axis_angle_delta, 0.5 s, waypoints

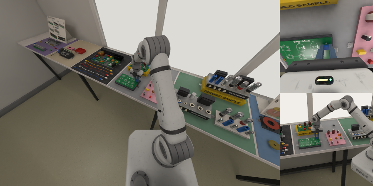R 638 179 43, 1 0 -100, -49 -87 -1, 16. Base. Head 0 53. Camera -4 150 683, 60 0 -80, 0 -100 0

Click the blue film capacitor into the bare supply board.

position: 0.0 0.0 -1.8; rotation: -0.76 0.65 -0.02 0.6; gripper: 0.0
base: 0.0 0.0 0.0
